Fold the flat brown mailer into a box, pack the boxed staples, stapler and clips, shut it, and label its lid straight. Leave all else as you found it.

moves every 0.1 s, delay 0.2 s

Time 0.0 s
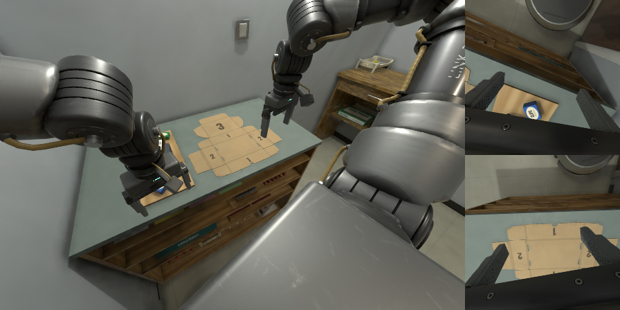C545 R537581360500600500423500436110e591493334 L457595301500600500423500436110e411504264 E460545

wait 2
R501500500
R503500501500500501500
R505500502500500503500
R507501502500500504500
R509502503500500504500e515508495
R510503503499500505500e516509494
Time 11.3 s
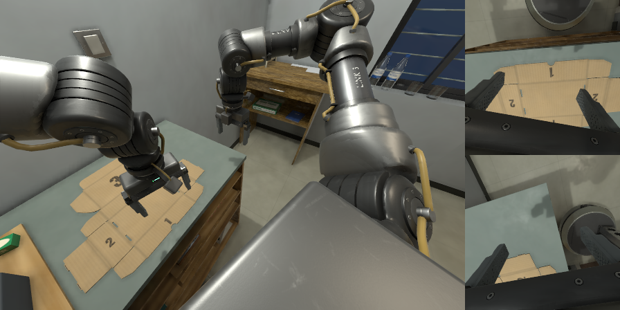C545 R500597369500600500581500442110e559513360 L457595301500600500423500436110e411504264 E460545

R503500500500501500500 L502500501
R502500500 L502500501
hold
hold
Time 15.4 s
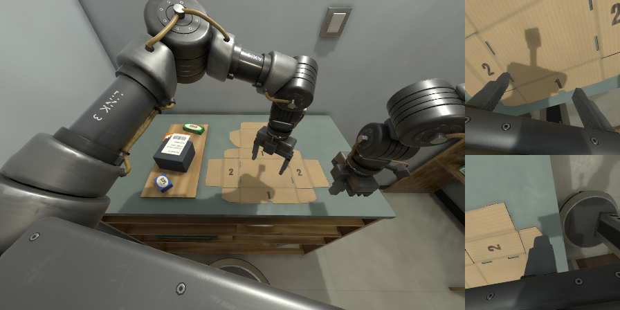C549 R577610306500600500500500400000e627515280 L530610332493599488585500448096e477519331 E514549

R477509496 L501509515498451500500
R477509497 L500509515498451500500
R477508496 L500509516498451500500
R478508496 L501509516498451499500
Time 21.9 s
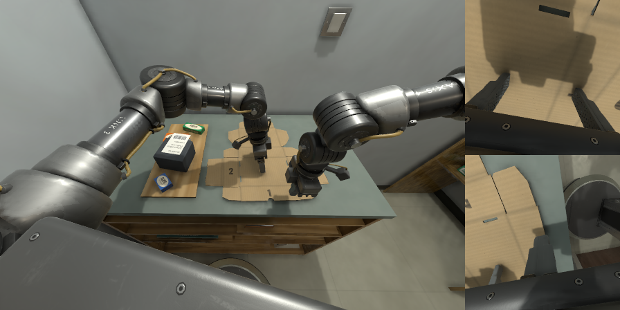C549 R550617309500600500500500400000e602518300 L531631353523597500501500600096e458548343 E514549

R501501501
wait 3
R501512497
R501523492500499500500
R502529489500498500500
R502528490
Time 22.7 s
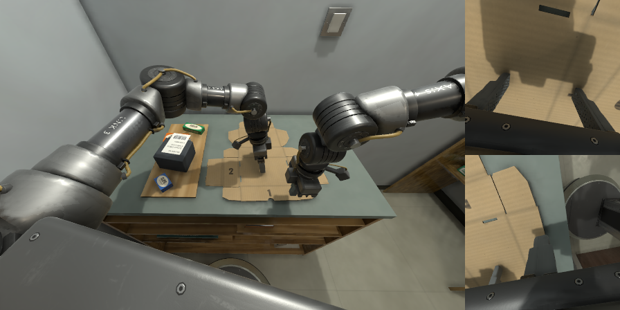C549 R550619309500600500500500400000e602519300 L531631353523597500501500600096e458548344 E514549

R502524495500499500500
R501519500
R500510504
R500503506
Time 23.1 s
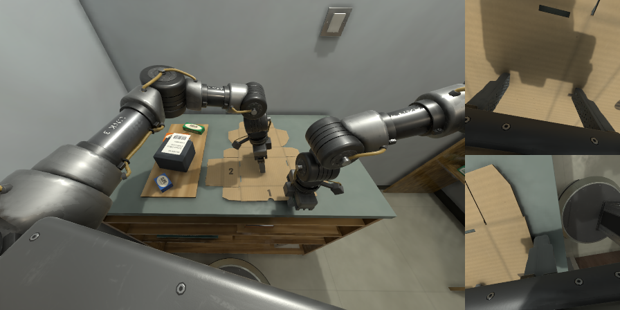C549 R550630305501600500502500400000e602529303 L531631353523597500501500600096e458548344 E514549

R500501508
R500501509
hold
hold
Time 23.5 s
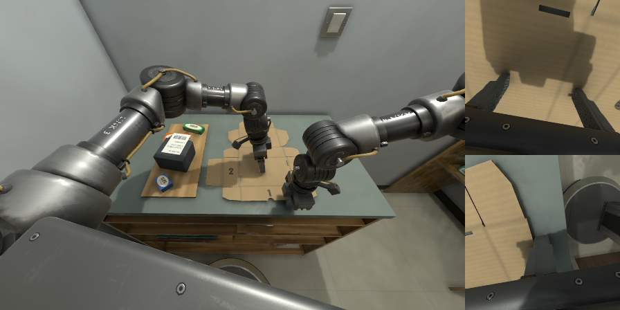C549 R550632307501600500502500400000e602531304 L531631353523597500501500600096e458548344 E514549

hold
R500499506
R500496506
R500493506
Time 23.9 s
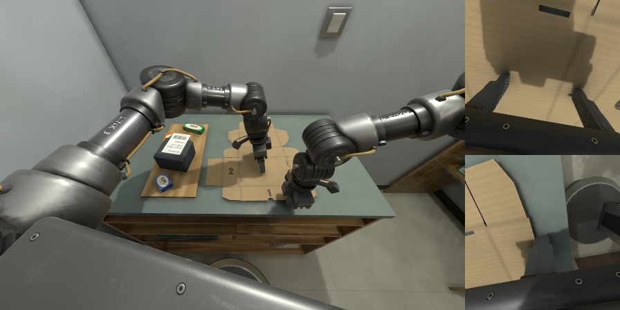C549 R550632307501600499502499400000e602531304 L531631353523597500501500600096e458548344 E514549

R500491506
R500489507
R500488509
R500487511e500488497
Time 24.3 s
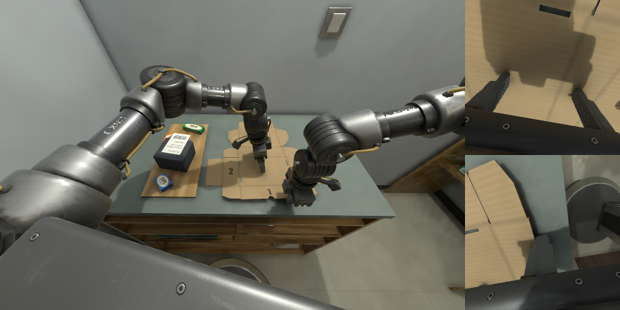C549 R550629308501600499502499400000e602529304 L531631353523597500501500600096e458548344 E514549

R500487513e501485496
R499487515
R499488517
R499490519
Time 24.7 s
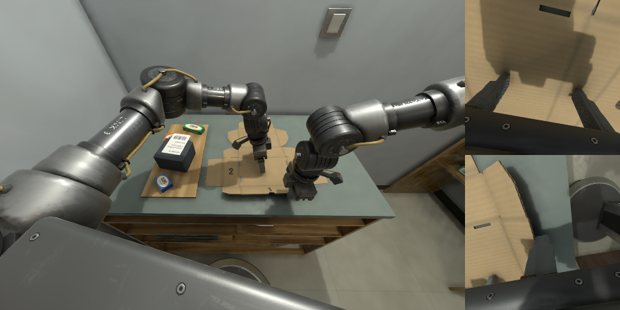C549 R550624311501600499502499400000e602525303 L531631353523597500500500600095e458548344 E514549

R499493521
R499497523
R500501524
R500504524504500500500
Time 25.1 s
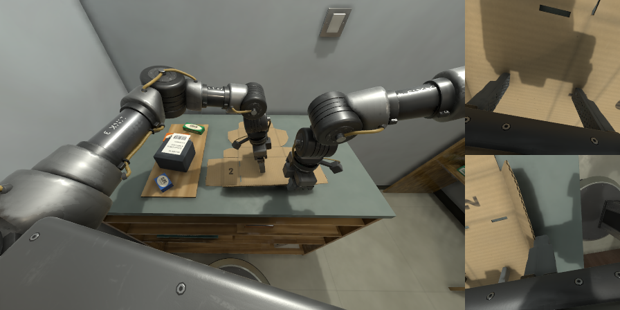C549 R550620317501600499502499400000e601521302 L531631354523597500500500600095e458548344 E514549

R501505524507500500500
R501508522509500501500
R501511521510500501500
R501512516510500500500
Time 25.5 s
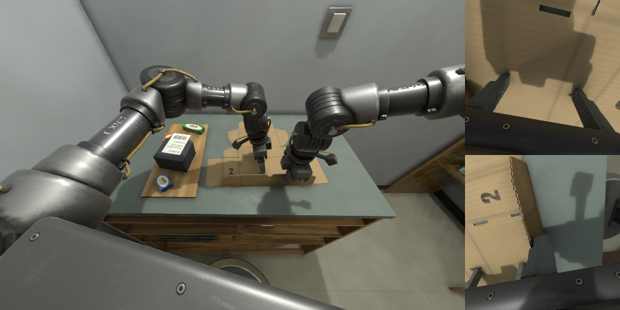C549 R550621326500600506502506400000e600522303 L531631353523597500500500600095e458548344 E514549

R501509510508501500500
R501496493502500500500e500492497
R502484475494500500500
R502483456488500499500
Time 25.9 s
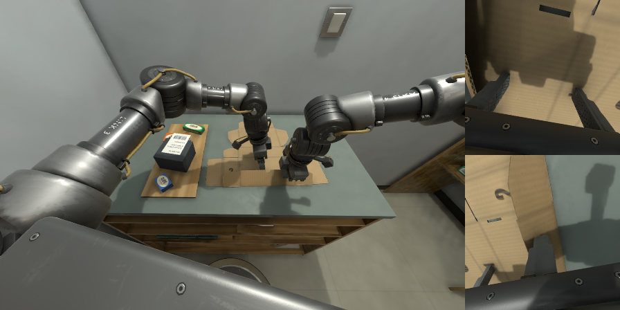C549 R550623330499598517502517402000e601525303 L531631353523597500500500600095e458548344 E514549

R502488450485500499500
R501495465489500500500
R501498486
hold
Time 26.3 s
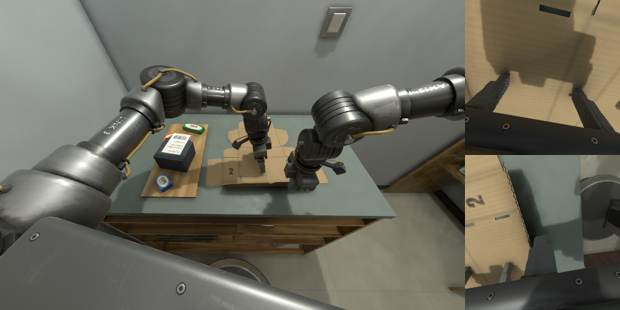C549 R550618313500600502502502400000e602519300 L531631353523597500500500600095e458548344 E514549

R501500500
hold
R511504501500500500500 L500509499
R531510502501500500500
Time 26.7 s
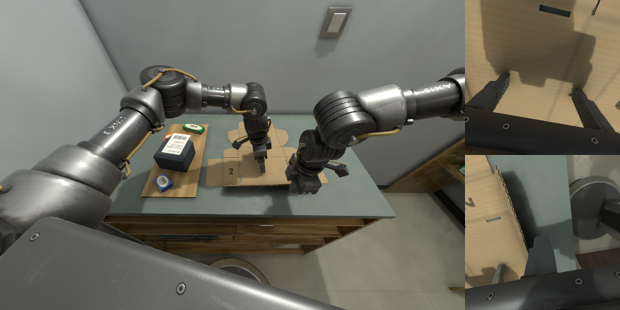C549 R550617311500600500502500400000e603519300 L531631353523597500500500600095e458548343 E514549

R547514503502500500500e538509482 L500510499
R552515503502499500500e541510478
R543510512502499500500e532507481
R526501527e514502491
